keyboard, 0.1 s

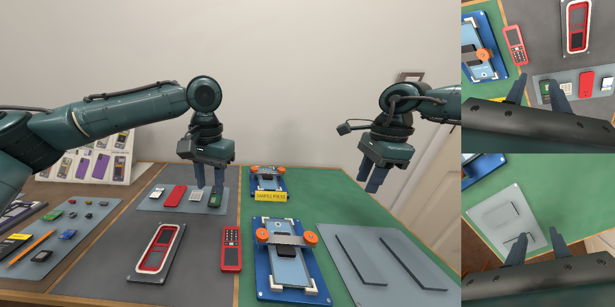R 355 239 331, 0 100 -1, 29 0 96, 41. L -50 230 304, 0 100 0, -89 0 46, 41. Base. Camera 1206, 0 43 90, 100 0 0

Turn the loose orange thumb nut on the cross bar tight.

esc
